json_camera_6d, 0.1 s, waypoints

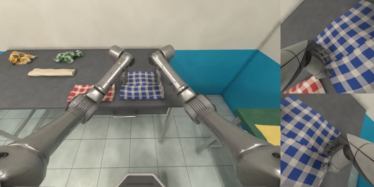R 127 -88 812, 1 90 45, -2 -45 89, 29, tips 15 28 134, 25 73 135, 6 74 135, -12 74 131. L -111 -84 809, 0 90 44, 1 44 -90, 28, tips 15 -29 134, 25 -73 135, 7 -73 135, -11 -73 131. Base. Head 0 48. Camera 1387, 0 -67 -75
{"right": {"position": [0.127, -0.088, 0.812], "rotation": [-1.000, 0.012, -0.012, -0.016, -0.446, 0.895], "gripper": 0.029, "thumb": [0.015, 0.028, 0.134], "index": [0.025, 0.073, 0.135], "middle": [0.006, 0.074, 0.135], "ring": [-0.012, 0.074, 0.131]}, "left": {"position": [-0.111, -0.084, 0.809], "rotation": [1.000, -0.006, 0.010, 0.012, 0.444, -0.896], "gripper": 0.028, "thumb": [0.015, -0.029, 0.134], "index": [0.025, -0.073, 0.135], "middle": [0.007, -0.073, 0.135], "ring": [-0.011, -0.073, 0.131]}, "base": [0.000, 0.000, 0.000], "head": [0.001, 0.838]}

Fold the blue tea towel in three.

{"right": {"position": [0.128, -0.092, 0.810], "rotation": [-1.000, 0.010, -0.015, -0.018, -0.452, 0.892], "gripper": 0.031, "thumb": [0.015, 0.028, 0.134], "index": [0.025, 0.074, 0.135], "middle": [0.006, 0.074, 0.135], "ring": [-0.012, 0.075, 0.131]}, "left": {"position": [-0.112, -0.088, 0.808], "rotation": [1.000, -0.006, 0.011, 0.012, 0.444, -0.896], "gripper": 0.030, "thumb": [0.015, -0.028, 0.134], "index": [0.025, -0.073, 0.135], "middle": [0.007, -0.073, 0.135], "ring": [-0.011, -0.073, 0.131]}, "base": [0.000, 0.000, 0.000], "head": [-0.001, 0.837]}
